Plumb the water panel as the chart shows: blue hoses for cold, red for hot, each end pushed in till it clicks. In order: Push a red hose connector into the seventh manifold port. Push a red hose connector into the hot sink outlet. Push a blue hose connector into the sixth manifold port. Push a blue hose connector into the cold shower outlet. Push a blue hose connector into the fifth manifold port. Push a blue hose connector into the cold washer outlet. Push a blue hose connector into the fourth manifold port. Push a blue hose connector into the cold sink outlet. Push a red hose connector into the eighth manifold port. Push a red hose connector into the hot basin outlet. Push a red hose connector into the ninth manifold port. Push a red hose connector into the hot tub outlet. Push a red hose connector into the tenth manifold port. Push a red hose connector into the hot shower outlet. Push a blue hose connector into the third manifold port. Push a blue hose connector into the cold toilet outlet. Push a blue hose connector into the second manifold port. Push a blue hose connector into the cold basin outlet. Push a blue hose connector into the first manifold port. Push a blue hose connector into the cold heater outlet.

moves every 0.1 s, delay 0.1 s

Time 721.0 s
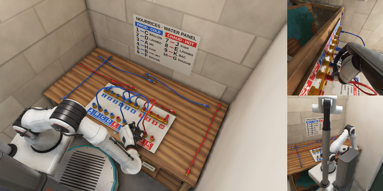C554 R486763379553544573421494561000t520551656i527581658m509564589r486561580l469559573e429644329

Rt505519490i502481489
R500499501t502507497i500493497
R499500500t500499500i499500500
Rt499498500i499502500
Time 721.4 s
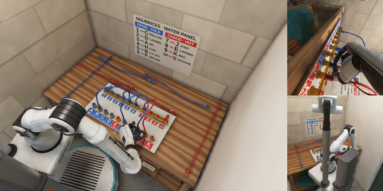C554 R486763379553544572421494561000t520551656i527580658m509564589r486561580l469559573e429644330

R498497498t500498500i500503500
R496494496t500497500i500504500m500500501r500500501l500500501
R493489493500499500500t502494499i499507499m500499507r500500504l501498505
R490483490499498499500t503495499i498505499m500497510r500498505l500498504
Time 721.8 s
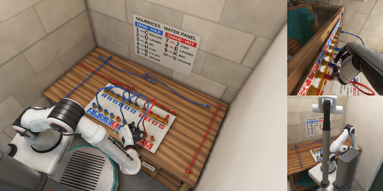C554 R485762377553545572421494561004t520548656i527584658m509564590r486561580l469559573e428643329

R488472487496495498500t503497499m500498511r500497509l501498508
R486462485494492498500m499500508
R484452484490489498500t501500500m499501505r500501505l501499506
R484447484486486497500m500501503r500500503
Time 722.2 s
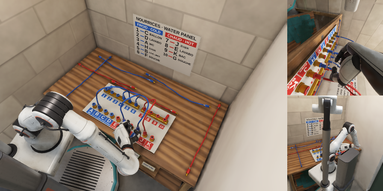C554 R479748371548548574416501554010t523544655i525589657m509562603r486558590l470556582e419634329

R486445486483483497500m500500502
R489446490480480497500r500499502
R496449497478478496500r500499502
R504452506476477496500
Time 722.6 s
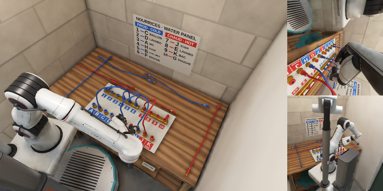C554 R473726365533565569406518528010t524544655i525589657m509562605r486558593l470556584e402620338

R514458517475476495500
R521463526476476494500
R526470535478478494500
R528475542479480493500
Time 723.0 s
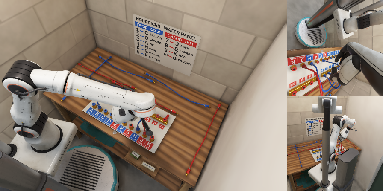C554 R479709372518585550405529485010t524544655i525589657m509562605r486557594l470556584e397616349

R527481549480481492500
R526484555482482491500
R523490560483484491500
R519494564484485490500
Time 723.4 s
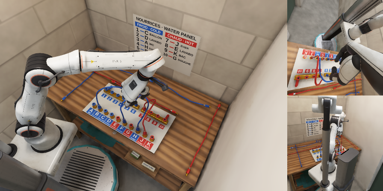C554 R490702392517594529418529451010t524544655i525589657m509562605r486557594l470556584e404621362

R514499565486486490500
R510503565487487490500
R505507565487487490500
R499511564489488490500
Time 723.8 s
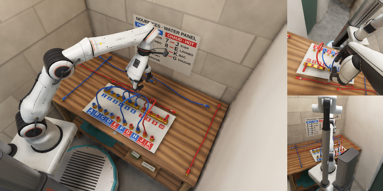C554 R496702418524596511435525429010t524544655i525589657m509562605r486557594l470556584e411630380

R493515563491490491500
R488519562492491492500
R483523558494491494500
R478525555495492496500
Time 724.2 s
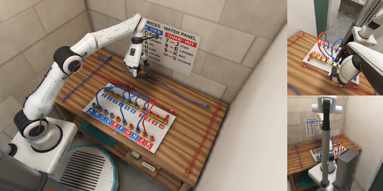C554 R493710444534594501449520417010t524544655i525589657m509562605r486557594l470556584e412642399

R474529551496492496500
R472534549496493496500
R470537544495494497500
R469540539495495497500
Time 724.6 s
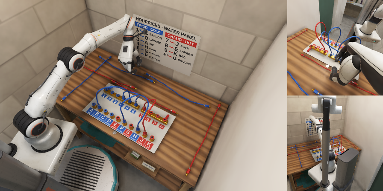C554 R482723465538592497458515410010t524544655i525589657m509562605r486557594l470556584e408655413

R469544533496497497500
R470547527496498497500
R473552518496499498500
R476554510495501499500
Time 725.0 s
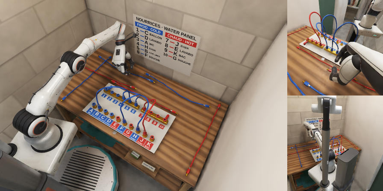C554 R469743478542590491462509408010t524544655i525589657m509562605r486557594l470556584e403670425

R481553501495502499500
R487550495495502499500
R496538492496501500500
R500528492498501500500
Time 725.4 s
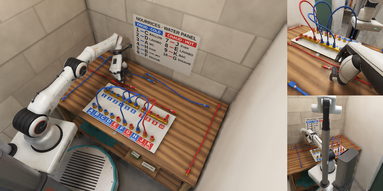C554 R462765478544588482459502409010t524544655i525589657m509562605r486557594l470556584e400686430

R503517493
R503508496500500500500
R502502498
hold
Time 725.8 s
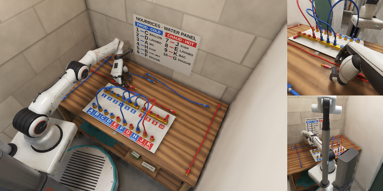C554 R464772476544588480459500409010t524544655i525589657m509562605r486557594l470556584e401692430

hold
hold
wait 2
R499499498
R499499497
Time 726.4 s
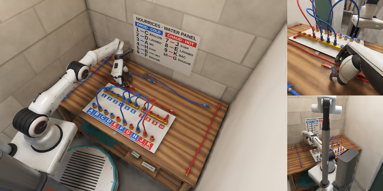C554 R464772476544588481459500409010t524544655i525589657m509562605r486557594l470556584e401693430

hold
hold
R500499499
hold
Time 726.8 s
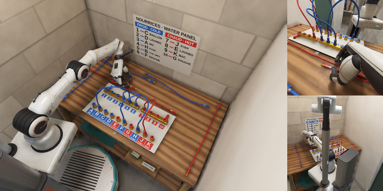C554 R464772475544588481459500409010t524544655i525589657m509562605r486557594l470556584e401691430

R502502498
R505505496
R510509495499500499500
R513511494
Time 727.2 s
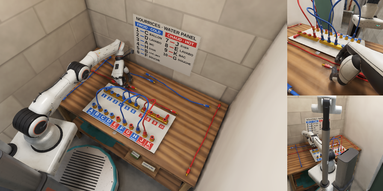C554 R466774474544588480459500409010t524544655i525589657m509562605r486557594l470556584e402693430

R512513494500499499500
R510512495
R506509497
R503506498500500499500
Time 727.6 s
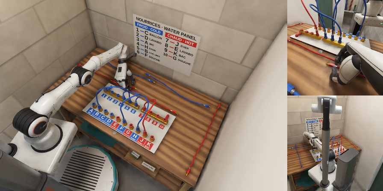C554 R471779472545587480459500409010t524544655i525589657m509562605r486557594l470556584e404702429

hold
hold
hold
R500500500t501503500i500497500
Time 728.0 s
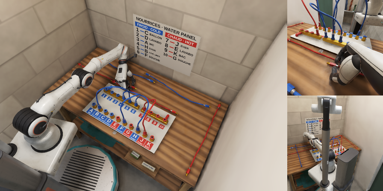C554 R471780472545587480459500409010t524544655i525589657m509562605r486557594l470556584e404705428

Rt500505500i500495500
R500500500500500501500t500505500i500495500
Ri501494500e500504499
R499499499500500500500t500503500i500494500e499498499
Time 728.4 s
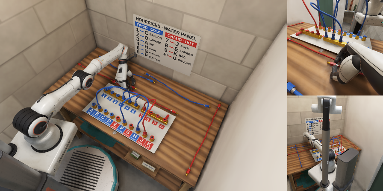C554 R472780473545587480459500409003t524549655i525584657m509562605r486557594l470556584e404709428

Ri500494500
Rt501502499i501496498
Rt501503498i501495497m500500498r500500497l500500498
Rt501506497i501493496m500500496r500500496l500501497
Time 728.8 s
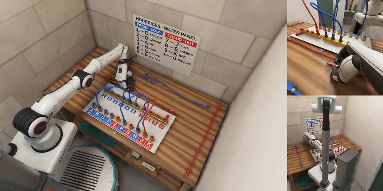C554 R471780473545587480460500409000t524550655i526581657m509561605r486557594l470556584e404708428

Rt501507497m500500496r500500496l501501496
Rt501508497i501493497m500500496r500501497l501501497
Rt501508496i501492496m500500496r500501497l500500497
Rt502509496m500500496r500501496l500501497
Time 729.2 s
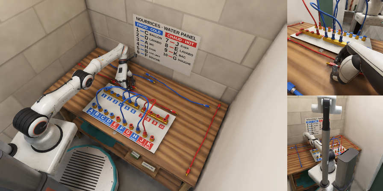C554 R472780473545587480460500409000t524549655i526580657m509562600r486557589l470557580e404708428

R500499498i502491496m500500496r499501496l500501497
Rt502510495i502490495m500500496r499501496l500501497
hold
Rt502511495i502489494m500501497r500501497l501501498
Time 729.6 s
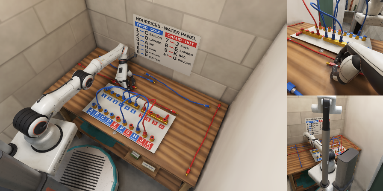C554 R472780473545587480460500409000t524549655i526580657m509562594r486558584l469558576e404709428

R499499499
R499496499t502512494m500501497r500502497l500501498e499494500
R498493500
R497489504503501501500t502514494i502487493m500501498
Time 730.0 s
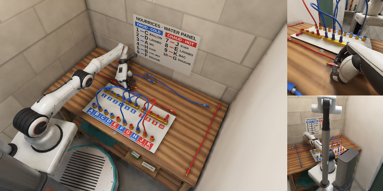C554 R472780473545587480460500409001t524549655i526580657m509563591r486560581l469559573e404708428

R494488509506502502500l500500499
R488488517511503504500t503515493i503486492m500501499r500501499
R483489527516505506500t502513493i502488493
R478491536520506508500t503515492i503486492
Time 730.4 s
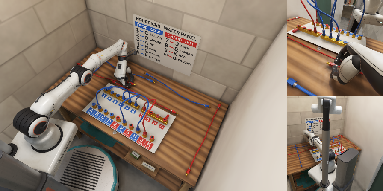C554 R468775480540591490456510411001t524550656i526580657m509564589r486561580l468559572e404700429

R475495542523507509500t503517492i503485491l501500500
R475491545526509511500i504484491
R478487541526510512500t503518491m500499501l501500501
R486480535526512513500i502483490r500499501l501499501
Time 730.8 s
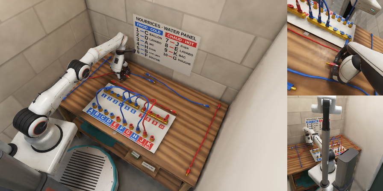C554 R456773500527595517442530424001t524550656i530580658m509564589r486561580l469559572e404688428

R493474527526514514500t502518490i498482489m500499502
R504470512524514515500t503519490r500499501l501499501
R511469497521514515500i499481488
R515473485518512513500t504520489
